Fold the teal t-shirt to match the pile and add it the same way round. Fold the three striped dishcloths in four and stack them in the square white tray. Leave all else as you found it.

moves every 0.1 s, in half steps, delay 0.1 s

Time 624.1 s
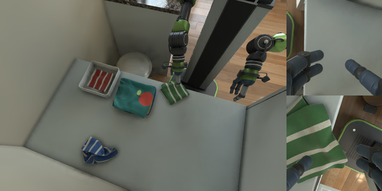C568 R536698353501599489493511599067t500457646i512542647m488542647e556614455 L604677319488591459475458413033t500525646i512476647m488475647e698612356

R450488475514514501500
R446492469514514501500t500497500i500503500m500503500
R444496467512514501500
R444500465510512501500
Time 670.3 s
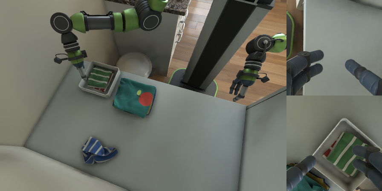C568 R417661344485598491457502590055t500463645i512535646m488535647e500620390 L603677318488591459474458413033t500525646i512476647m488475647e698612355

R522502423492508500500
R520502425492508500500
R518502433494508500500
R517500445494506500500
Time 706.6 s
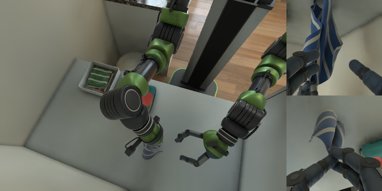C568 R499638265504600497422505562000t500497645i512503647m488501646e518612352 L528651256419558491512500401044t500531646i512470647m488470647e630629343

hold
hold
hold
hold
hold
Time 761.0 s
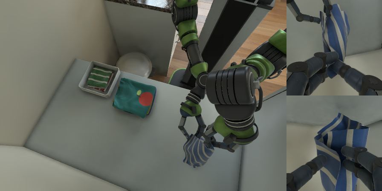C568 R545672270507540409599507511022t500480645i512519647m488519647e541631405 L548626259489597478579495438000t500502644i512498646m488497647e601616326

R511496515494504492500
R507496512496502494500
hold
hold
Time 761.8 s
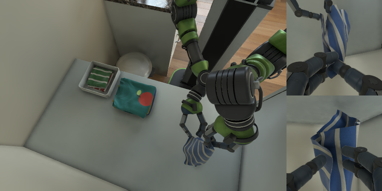C568 R547672272507537408600503509022t500480645i512519647m488519647e541631407 L548626259489597478579495438000t500502644i512498646m488497647e601616326

hold
hold
hold
R502500502
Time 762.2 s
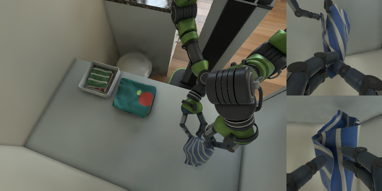C568 R547672272507537408600503509022t500480645i512519647m488519647e541631407 L548626259489597478579495438000t500502644i512498646m488497647e601616326

hold
hold
hold
hold
hold
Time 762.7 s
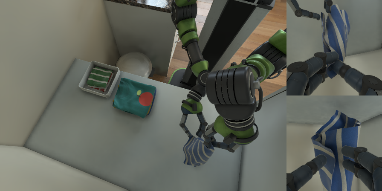C568 R547672272507537408600503509022t500480645i512519647m488519647e541631407 L548626259489597478579495438000t500502644i512498646m488497647e601616326

hold
hold
hold
hold
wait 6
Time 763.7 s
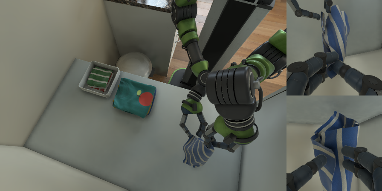C568 R547672272507537408600503509022t500480645i512519647m488519647e541631407 L548626259489597478579495438000t500502644i512498646m488497647e601616326

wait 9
R498498496
R493500490
R489502485
R487504485t500501500i500499500m500498500
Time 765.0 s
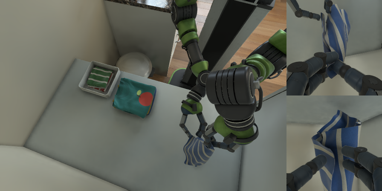C568 R547672272507537408600503509022t500480645i512519647m488519647e541631407 L548626259489597478579495438000t500502644i512498646m488497647e601616326

R489504485i500498500
R491504486t500503500i500497500m500497500
R493504488t500505499i500496499m500496499
R493502488t500503500i500497500
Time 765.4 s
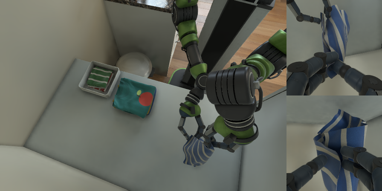C568 R545673269507537408600503509019t500481645i512518647m488517647e542631404 L548626259489597478579495438000t500502644i512498646m488497647e601616326

R493502490t500505498i500495498m500495498
R493502490t500499500i500499500m500499500
R496502494t500499500
Rt500499501
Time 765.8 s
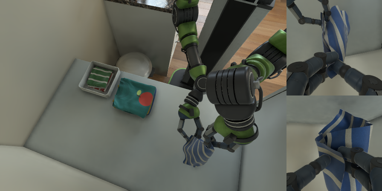C568 R543673267507537408600503509010t500486644i512513646m488513646e542631403 L548626259489597478579495438000t500502644i512498646m488497647e601616326

Rt500500501
hold
hold
hold
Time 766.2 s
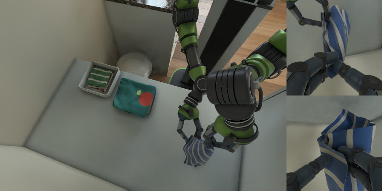C568 R543674267507537408600503509012t500485645i512514646m488514646e542631402 L548626259489597478579495438000t500502644i512498646m488497647e601616326

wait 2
R504498502t500501500
R506496504t500506498i500496499m500497499
R508494504t500504500i500497500m500497500
R508494506t500506498i500495499m500495499
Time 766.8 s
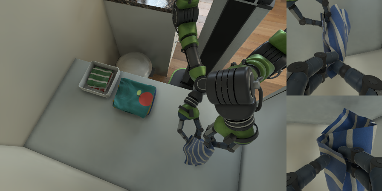C568 R543674267507537408600503509010t500486645i512514646m488514646e542631402 L548626259489597478579495438000t500502644i512498646m488497647e601616326

R508496504t500513494i500489496m500489496
R506498504t500503501i500496501m500496501
R504498504
Rt500494502i500498501m500498501
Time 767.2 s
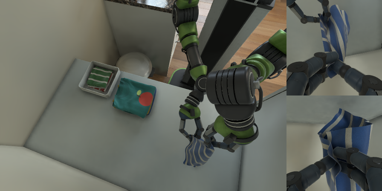C568 R544673267507537408600503509000t500494643i512507645m488507645e542631402 L548626259489597478579495438000t500502644i512498646m488497647e601616326

Ri500495500m500495500
Ri500495500m500495500
Ri500495500m500495500
Rt500505498i500496498m500496498
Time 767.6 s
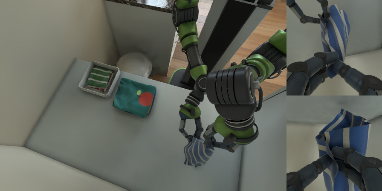C568 R545673267507537408600503509000t500489645i512504647m488504647e542631403 L548626259489597478579495438000t500502644i512498646m488497647e601616326

Rt500517492i500488493m500488493
Rt500527485i500481488m500481488
Rt500528483i500479487m500480487
Rt500526484i500480488m500481488
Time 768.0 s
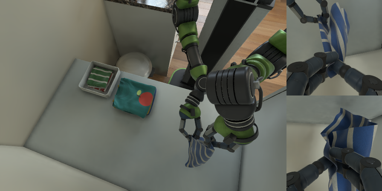C568 R545673267507537408600503509000t500491644i512501645m488501645e542631403 L548626259489597478579495438000t500502644i512498646m488497647e601616326

Rm500481489
hold
hold
hold
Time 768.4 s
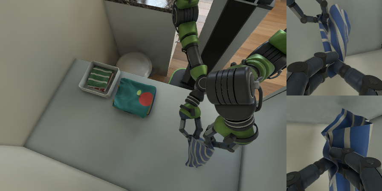C568 R545673267507537408600503509000t500493643i512501645m488500645e542631403 L548626259489597478579495438000t500502644i512498646m488497647e601616326

hold
hold
hold
hold
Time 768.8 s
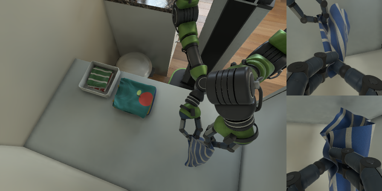C568 R545673267507537408600503509000t500493643i512501645m488500645e542631403 L548626259489597478579495438000t500502644i512498646m488497647e601616326

hold
hold
hold
hold
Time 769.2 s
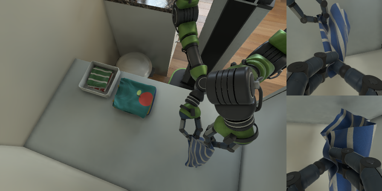C568 R545673267507537408600503509000t500493643i512501645m488500645e542631403 L548626259489597478579495438000t500502644i512498646m488497647e601616326

hold
hold
hold
hold
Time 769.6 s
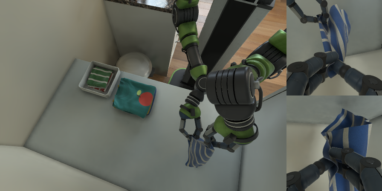C568 R545673267507537408600503509000t500493643i512501645m488500645e542631403 L548626259489597478579495438000t500502644i512498646m488497647e601616326

hold
hold
hold
hold
hold
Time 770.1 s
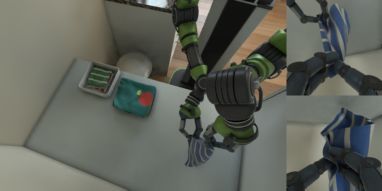C568 R545673267507537408600503509000t500493643i512501645m488500645e542631403 L548626259489597478579495438000t500502644i512498646m488497647e601616326

hold
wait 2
R497500510500496500500 L506502508500504500500
R491502519500490502500 L511504515500508498500
R486504527500486502500 L513508521500512498500
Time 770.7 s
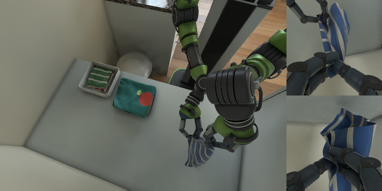C568 R545673267508537408600503509000t500493643i512501645m488500645e542631403 L548626259489597478578495438000t500502644i512498646m488497647e601616326

R484504531500484502500 L515508525500514496500
R484502533500482502500 L515510525502516496500
R484502533498480502500 L515510525502516496500
R484502533498480502500 L515510523502516496500
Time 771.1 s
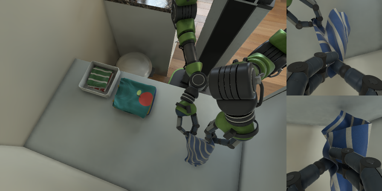C568 R542674272514538409598504517000t500493643i512501645m488500645e541631408 L550628262489597479574493433000t500502644i512498646m488497647e604619329

R484502531498480502500 L515510523502516496500
R484500533498480502500 L517510525502516496500
R484498533496480502500 L518510527502516496500
R484498533496480504500 L517510525500516498500
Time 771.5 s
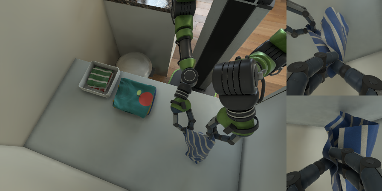C568 R540674276524537410596505528000t500493643i512501645m488500645e542630414 L553629265490598481568493427000t500502644i512498646m488497647e607621332

R484496531496480504500 L515510525500516498500
R486496527496478504500 L515508523500514498500
R488496527496478504500 L513508521502514498500
R488496527494478504500 L513506521502514496500
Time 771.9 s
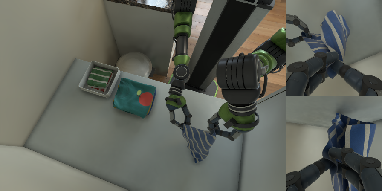C568 R537674281533537413592507538000t500493643i512501645m488500644e543630419 L555631269489598482561492421000t500502644i512498646m488497647e611623335

R488494527494476506500 L513508521502514496500
R488494527494476506500 L515508521502514496500
R488492527494476506500 L515508521500514498500
R488492529494476506500 L515506523500514498500
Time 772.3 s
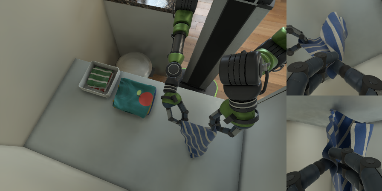C568 R535673285543535417587511549000t500493643i512500645m488500644e546629420 L557632272490598483555492417000t500502644i512498646m488497647e614625337

R488490529492476508500 L515508525500516498500
R486488531493474510500 L518508527502518496500
R486486531495472512500 L518508527502518496500
R488484531497472516500 L518508527502518496500
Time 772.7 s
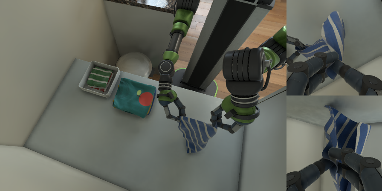C568 R534672289552535422579516559000t500493643i512500645m488500644e548629420 L559634276490598484548491413000t500502644i512498646m488497647e617626340

R488484529499472518500 L517506525502516496500
R490484527499472524500t500524485 L517506523502516496500
R491484525502472528500 L515506523502514498500
R493484524504474530500 L513506523502514498500
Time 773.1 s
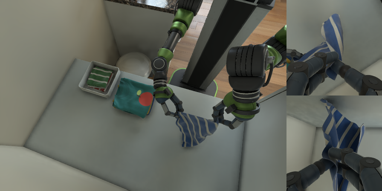C568 R532670294559539429568524570000t500493643i512500645m488500644e550629419 L561635279491599486540491409000t500502644i512498646m488497647e621628343

R493484522506474532500 L513506521500514498500
R493484522508476532500 L513504519500514498500
R495484520508478530500 L513504517500512498500
R495484518508478530500 L513504517502510498500
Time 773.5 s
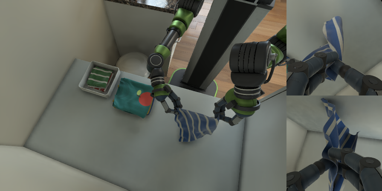C568 R530668297561550439553532579000t500493643i512500645m488500644e551629417 L563636283491599487533491406000t500502644i512498646m488497647e624629345

R497484518508478530500 L511502517502510498500
R497484518510478529500 L511502519502512498500
R497482518510478531500 L511502519500512498500
R497480518510480531500 L513504519500514498500
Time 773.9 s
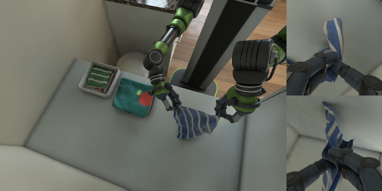C568 R530666300559562448538536586000t500493643i512500644m488500645e550629416 L565637285492599489527491404000t500502644i512498646m488497647e627629347

R497480518512480531500 L513502519500514498500
R499478520512480529500 L513504519502514496500
R499478520514480529500 L513504521502512496500
R499476520514482529500 L513502521502512496500
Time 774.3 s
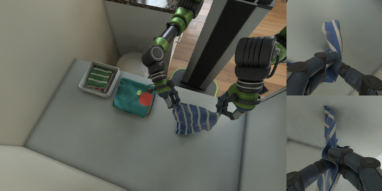C568 R529663303552574458522535591000t500493643i512500644m488500645e550630416 L566637288492599489520491402000t500502644i512498646m488497647e630630349

R499476520516484531500 L515502521500514498500
R499476520516484531500 L515502521500514498500
R501476520516486529500 L515502521500514498500
R501474522518488529500 L515502523502514498500
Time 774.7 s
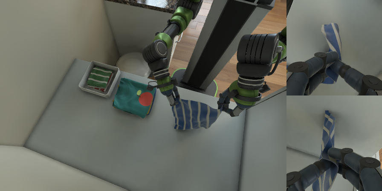C568 R528660306543585469508530595000t500493643i512499644m488500645e548630415 L568638291493599490513491401000t500502644i512498646m488497647e633630351

R501470522518490529500 L515502525502516496500
R501468524518492529500 L515502525502516496500
R503468524518492529500 L515502525502518496500
R506466528516494527500 L518502529502518496500
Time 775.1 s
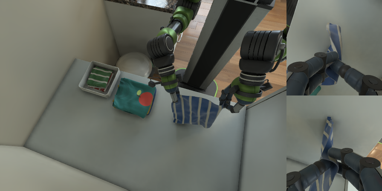C568 R528656310531593479498522598000t500493643i512499644m488500645e547630414 L570638294494599492505492400000t500502644i512498646m488497647e636631353

R506462528516496527500 L518502531502520496500
R508460530513496525500 L520500531502520496500
R508460528511498523500 L520502531502520496500
R508460528511498521500 L520500529502520496500
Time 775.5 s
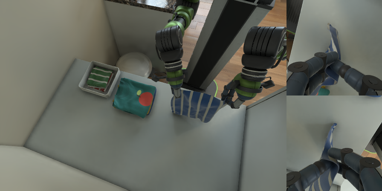C568 R528651314517598488493513599000t500493643i512499644m488500645e546630414 L573639299496600493495493400000t500502644i512498646m488497647e640631355

R509462525509500518500 L518502529502520496500
R509462525507500516500 L518500527502518496500
R511464525505502514500 L518500527502518498500
R511464523503502512500 L516500527502516498500
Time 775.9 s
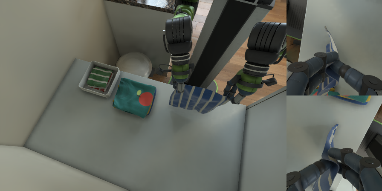C568 R529645318507600493491507599000t500493643i512499644m488500645e545630413 L576639303497600494485494401000t500502644i512498646m488497647e644631357

R511468521503502510500 L515500525500516498500
R507478516 L511500519
R505486510500500504500 L507500512500506498500
hold
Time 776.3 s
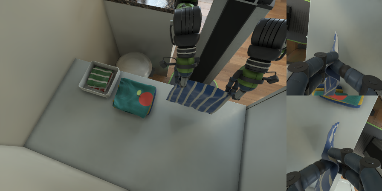C568 R530641321501600494492506600000t500493643i512499644m488500645e544630414 L578639306498600495476494403000t500502644i512498646m488497647e648630359

hold
hold
hold
hold
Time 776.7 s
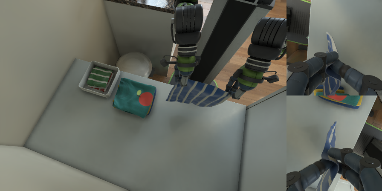C568 R531640322500600494492506600000t500493643i512499644m488500645e544630414 L578639307499600495475495403000t500502644i512498647m488497647e649630359

hold
hold
hold
hold
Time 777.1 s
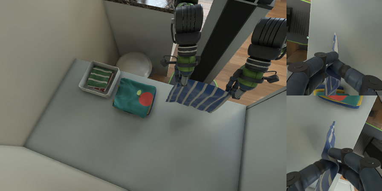C568 R531640322500600494492506600000t500493643i512499644m488500645e544630414 L578639307499600495476495403000t500502644i512498647m488497647e649630359

hold
hold
hold
hold
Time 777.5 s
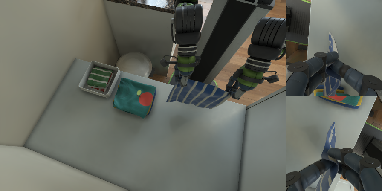C568 R531640322500600494492506600000t500493643i512499644m488500645e544630414 L578639307499600495476495403000t500502644i512498647m488497647e649630359

hold
hold
hold
hold
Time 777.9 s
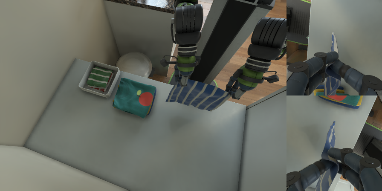C568 R531640322500600494492506600000t500493643i512499644m488500645e544630414 L578639307499600495476495403000t500502644i512498647m488497647e649630359

hold
hold
hold
hold
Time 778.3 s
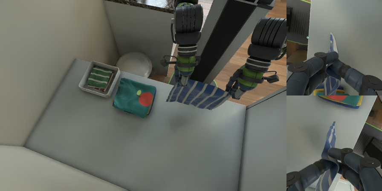C568 R531640322500600494492506600000t500493643i512499644m488500645e544630414 L578639307499600495476495403000t500502644i512498647m488497647e649630359

hold
hold
hold
hold
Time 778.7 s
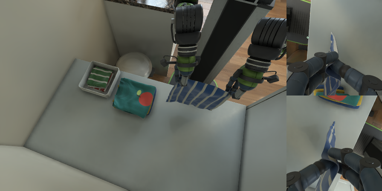C568 R531640322500600494492506600000t500493643i512499644m488500645e544630414 L578639307499600495476495403000t500502644i512498647m488497647e649630359

hold
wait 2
B495499500
B483498500
B467496500
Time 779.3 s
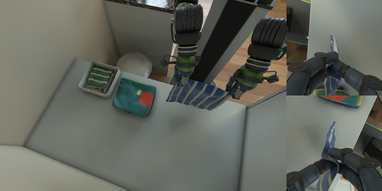C568 R531640322500600495492506600000t500493643i512499644m488500645e544630415 L578640307499600495476495403000t500502644i512498647m488497647e649630360

B454494500
B445493500
B443493500
B448494500
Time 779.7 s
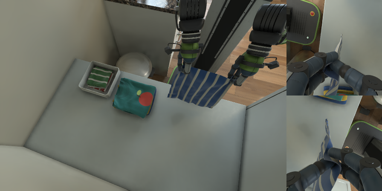C568 R536640338500600494492506600000t500493643i512499644m488500645e550630432 L584639323499600495476495403000t500502644i512498647m488497647e655630376

B460495500
B476497500
hold
hold
